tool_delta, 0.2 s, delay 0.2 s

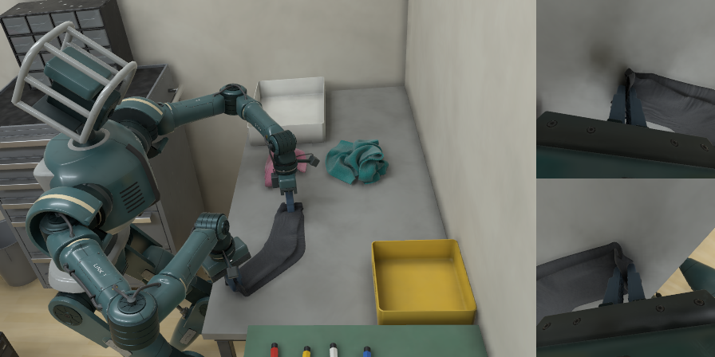R -197 955 885, 10 99 6, -82 11 -56, 8. L -47 954 1169, 1 99 -14, 4 -14 -99, 4. Base. Camera 1769, -7 58 81, 99 12 0

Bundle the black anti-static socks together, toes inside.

R500495494497499499499 L499500502494499500496 B500500500
